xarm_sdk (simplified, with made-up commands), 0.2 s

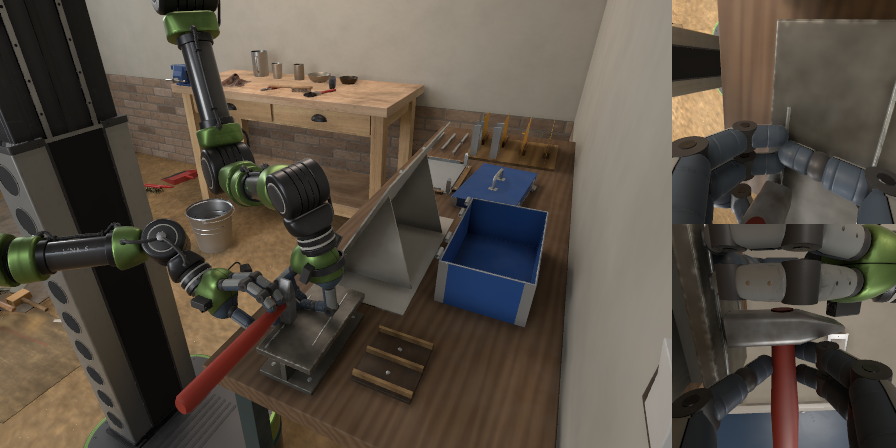R 468 -78 108, 100 0 5, -5 10 99, 14, tips 0 -16 144, 12 15 146, -12 15 146. L 470 -4 59, -34 -1 -94, 94 1 -34, 0, tips 0 5 127, 12 -6 130, -12 -6 130. Base. Camera 802 -466 551, -42 76 -50, 88 48 -2
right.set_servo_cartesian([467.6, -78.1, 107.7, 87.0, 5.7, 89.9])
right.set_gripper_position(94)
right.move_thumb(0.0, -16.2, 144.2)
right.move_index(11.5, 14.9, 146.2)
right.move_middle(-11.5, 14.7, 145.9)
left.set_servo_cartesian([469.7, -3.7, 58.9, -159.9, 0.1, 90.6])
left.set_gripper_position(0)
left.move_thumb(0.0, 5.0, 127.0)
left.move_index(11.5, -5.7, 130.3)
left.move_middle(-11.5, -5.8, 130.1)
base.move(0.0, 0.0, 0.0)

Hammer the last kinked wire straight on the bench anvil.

right.set_servo_cartesian([464.2, -83.1, 141.0, 83.6, 5.7, 90.0])
right.set_gripper_position(2)
right.move_thumb(0.0, 9.6, 131.6)
right.move_index(11.5, -10.1, 133.2)
right.move_middle(-11.5, -7.9, 135.1)
left.set_servo_cartesian([468.7, -3.1, 53.2, -159.6, -0.1, 90.6])
left.move_thumb(0.0, -10.0, 115.9)
left.move_index(11.5, 9.3, 121.1)
left.move_middle(-11.5, 8.2, 121.0)
base.move(0.0, -0.1, 0.0)
